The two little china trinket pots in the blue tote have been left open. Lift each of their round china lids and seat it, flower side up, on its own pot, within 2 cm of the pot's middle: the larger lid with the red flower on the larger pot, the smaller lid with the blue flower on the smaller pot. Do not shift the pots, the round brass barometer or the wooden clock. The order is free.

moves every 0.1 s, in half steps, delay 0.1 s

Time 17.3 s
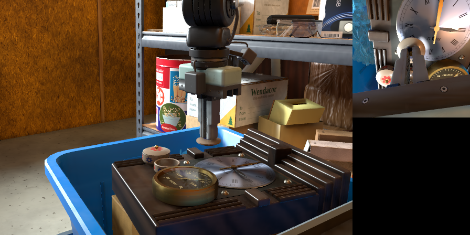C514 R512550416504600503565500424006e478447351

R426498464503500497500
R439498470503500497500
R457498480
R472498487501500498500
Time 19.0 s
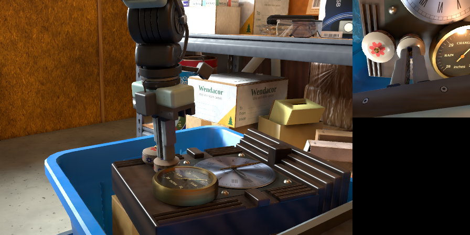C514 R495557407506600505565500424006e467437349

R500502500490500512500
hold
hold
hold
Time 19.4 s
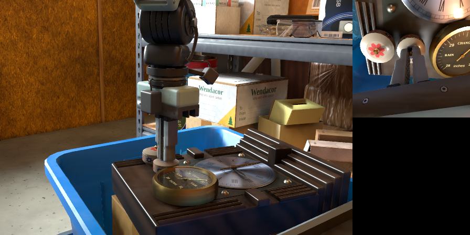C514 R495558407500600500565500424006e471440350

hold
hold
R501498498
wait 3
R498500499500500500514
hold
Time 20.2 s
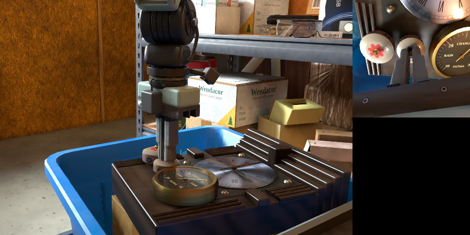C514 R496558407500600500565500424006e471440350

hold
hold
hold
hold
R500478500500500500521
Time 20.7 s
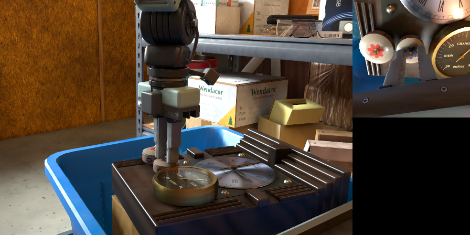C514 R495558407500600500565500424020e471440350

R498456499500500500540
R492428494501500498540
R486416486500500500540
R480410481500500500500
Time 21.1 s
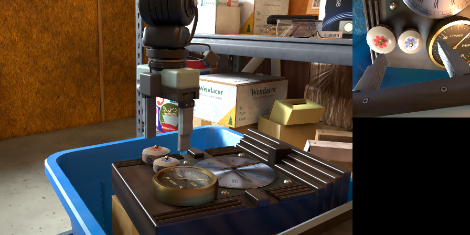C514 R495548406500600500565500424095e470435347

R475416479
R477432481
R483450486
R491476492
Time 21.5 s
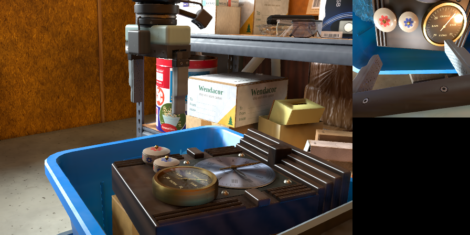C514 R491532403500600500565500424100e465424339

R494490498
hold
R498498499
hold
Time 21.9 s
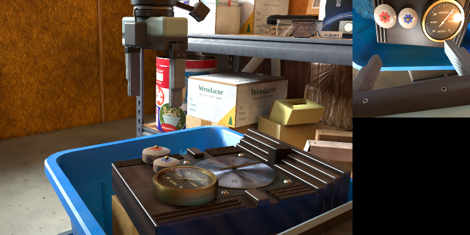C514 R490530402500600500565500424100e464422337

hold
hold
hold
hold
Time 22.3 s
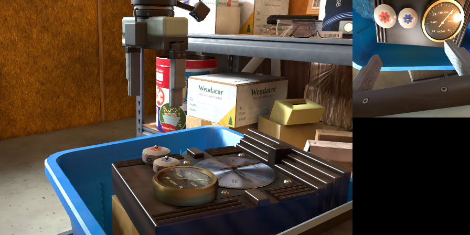C514 R490530402500600500565500424100e464422337

hold
hold
hold
hold
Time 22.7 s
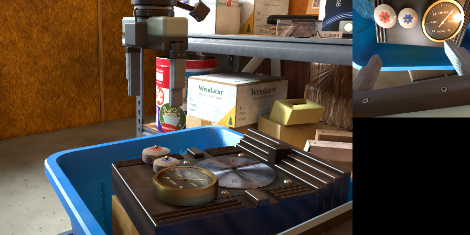C514 R490530402500600500565500424100e464422337

done
